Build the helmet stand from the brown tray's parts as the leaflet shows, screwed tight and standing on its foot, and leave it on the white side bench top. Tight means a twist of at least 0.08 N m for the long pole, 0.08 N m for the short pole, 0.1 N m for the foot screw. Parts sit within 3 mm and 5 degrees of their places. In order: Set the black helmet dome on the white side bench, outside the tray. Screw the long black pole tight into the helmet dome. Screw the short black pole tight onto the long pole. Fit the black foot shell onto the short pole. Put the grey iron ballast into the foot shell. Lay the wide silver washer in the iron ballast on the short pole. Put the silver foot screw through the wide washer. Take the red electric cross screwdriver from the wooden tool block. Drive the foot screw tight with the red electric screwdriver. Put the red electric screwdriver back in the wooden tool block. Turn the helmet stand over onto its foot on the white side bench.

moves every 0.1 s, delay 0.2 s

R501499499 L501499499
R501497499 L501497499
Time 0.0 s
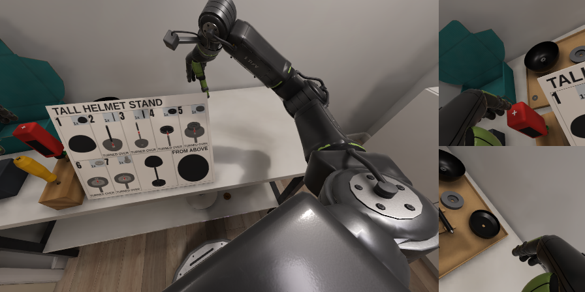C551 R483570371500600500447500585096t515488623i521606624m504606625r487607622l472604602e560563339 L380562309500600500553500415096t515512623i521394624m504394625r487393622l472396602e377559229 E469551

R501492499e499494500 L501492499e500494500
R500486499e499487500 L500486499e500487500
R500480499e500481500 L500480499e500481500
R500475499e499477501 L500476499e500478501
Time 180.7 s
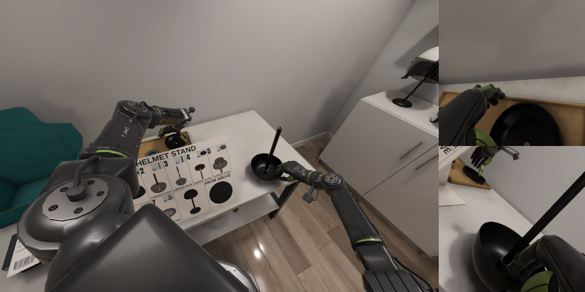C547 R569655349477593529443463573000t514538624i523551624m506552626r490543556l478541551e587604245 L437658413500600500591500458096t515531612i521377613m504376614r487376610l471381590e439569339 E537546

L500506499t500498502i500501501m500501501
Lt500502499i500497499m500499500
L501498498i500498499
hold
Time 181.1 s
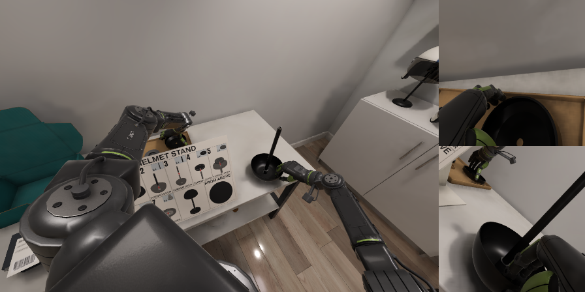C547 R569655349477593529443463573000t514538624i523550624m506552626r490543556l478541551e587604245 L437663412500600500591500458096t515528614i521379614m504377614r487376611l471381590e441573339 E537546

Lt500498501i500505503m500504503r500504503l501501502
Lt500490506i500512508m500513508r500512508l501509508
Lt500488507i500512508m500513508r500512508l501510509
Lm500507505r500507505l500505504
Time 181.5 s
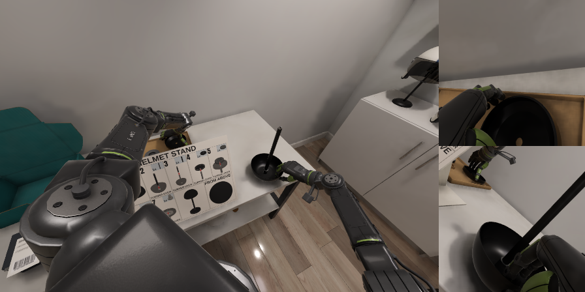C547 R569655349477593529443463573000t514538624i523551624m506552626r490543556l478541551e587604245 L437663412500600500591500458096t515529613i521378614m504377615r488377611l471381590e441573339 E537546

Lt501500500i500503501m500499499r500504503l500504503
Lt501500499i499505502m500500499
Rt502511497 Lt500495501i499508502m500502499r500502501
Lt500491503i499508503m500503501
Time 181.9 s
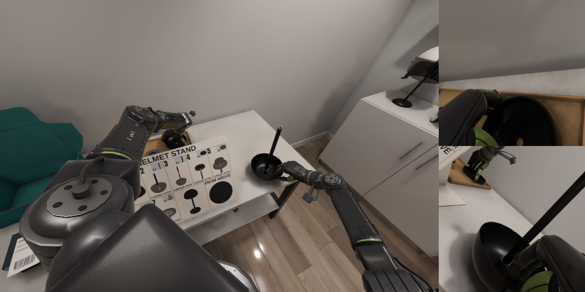C547 R569655349477593529443463573000t514538624i523551624m506552626r490543556l478541551e587604246 L437663413500600501591500458096t515523617i522385619m504386622r488389620l472392600e441573339 E537546

Lt500491503i500508503m500505502r500502500
Lt500491503i500510504m500506502r500503501l500502501
hold
Li500511505
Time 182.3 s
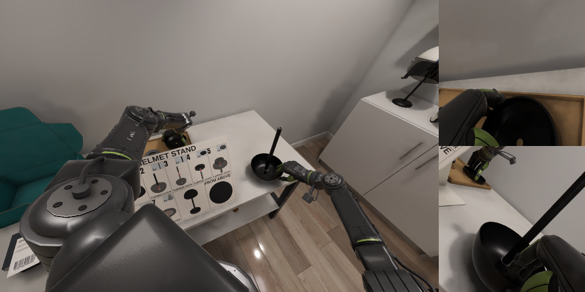C547 R569655349477593529443463573000t514538624i523551624m506552626r490543556l478541551e587604246 L437663412500600500591500458096t515520618i521385619m504387621r488390620l472394601e441573339 E537546

Lt498493502r500503501
L500498499
L500491499
L500481498
L505473497500502500500
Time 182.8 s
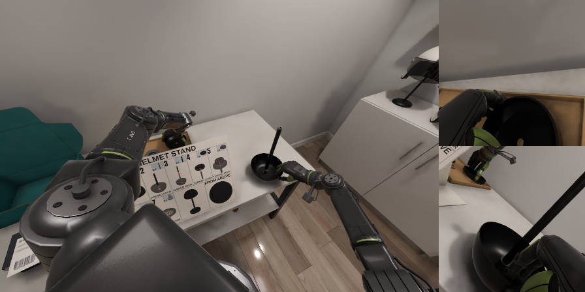C547 R569655349477593529443463573000t514538624i523551624m506552626r490543556l478541551e586604246 L437662413500600500591500458096t516520618i521385620m504387622r487391621l472396602e441573339 E537546

L513471496500505501500e492480502
L526471495499509504500t497493502
L538472494499512506500
L545471493499515506500
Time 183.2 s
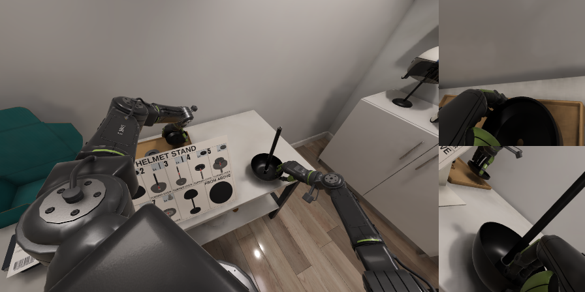C547 R569655349477593529443463573000t514538624i523551624m506552626r490543556l478541551e587604245 L441652412499600500588501453096t516520618i522385620m504388622r487391621l472396602e437566339 E537546

L545470492498517506500
L543467490498517506500
L539465488498517505500e504482502
L536461486498518503500e500479500
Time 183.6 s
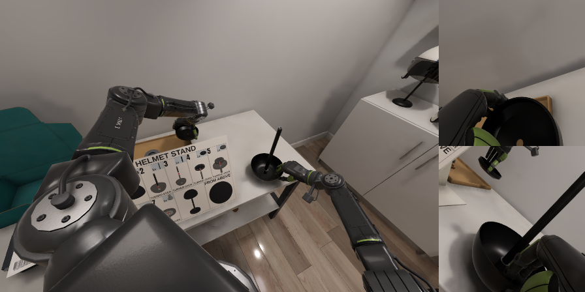C547 R569655349477593529443463573000t514538624i523551624m506552626r490543556l478541551e586604245 L459640409489599500575508434096t515520618i522385620m504388622r487391621l472396602e438559340 E537546

L532459485498518502500e495479498
L531458484497518501500e495482498
L531459483497518501500e497482498
L535461483497517500500
